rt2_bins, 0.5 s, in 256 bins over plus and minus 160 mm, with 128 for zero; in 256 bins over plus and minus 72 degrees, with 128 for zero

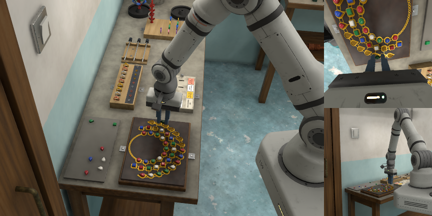R 423 -304 58, 1 0 -100, 93 -37 1, 16. Base. Camera 597 565 995, -14 -70 -70, -99 16 3

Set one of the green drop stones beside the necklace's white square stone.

0 124 129 126 128 128 135 255 128 128 128
